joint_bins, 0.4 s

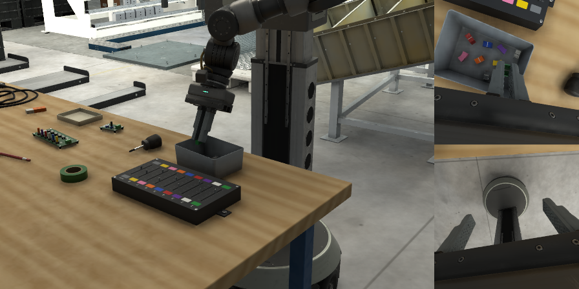R joints 137 16 -106 127 -60 34 -156, 375 -96 343, 0 0 -100, 0 -100 0, 110. L joints 89 15 -110 92 -59 -28 158, 615 96 67, 47 -6 -88, -12 -99 0, 9. Torso joints 744. Camera 1668 761 533, -80 -47 -36, -50 87 -2

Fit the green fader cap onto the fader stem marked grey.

128 128 128 128 128 128 128 255 131 104 131 54 141 166 81 1 128
